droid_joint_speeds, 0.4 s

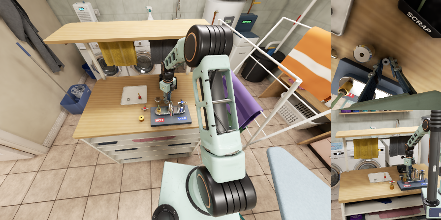R joints -17 46 7 87 -7 48 -31, 550 213 28, 0 0 -100, 85 -53 0, 24. Torso joints 367. Camera -6 146 645, 60 9 -80, 15 -99 0

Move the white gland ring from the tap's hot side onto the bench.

[0.00, 0.02, 0.00, -0.01, 0.00, -0.02, 0.00, 0.85, 0.000]
